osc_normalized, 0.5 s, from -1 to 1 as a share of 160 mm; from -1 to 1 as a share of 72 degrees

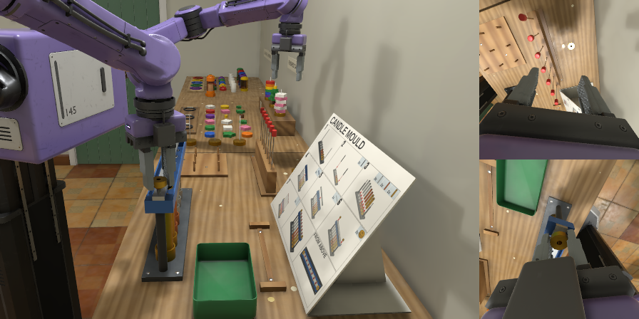R 372 -145 209, 0 0 -100, -65 -76 1, 28. L 500 469 322, 0 0 -100, 99 -11 0, 66. Base. Camera 685 -730 498, -25 90 -35, 96 27 2

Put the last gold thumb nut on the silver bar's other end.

[-0.002, -0.002, -0.040, 0.000, 0.000, 0.000, 0.62, 0.000, 0.000, 0.000, 0.000, 0.000, 0.000, -0.40, 0.000, 0.000, 0.000]
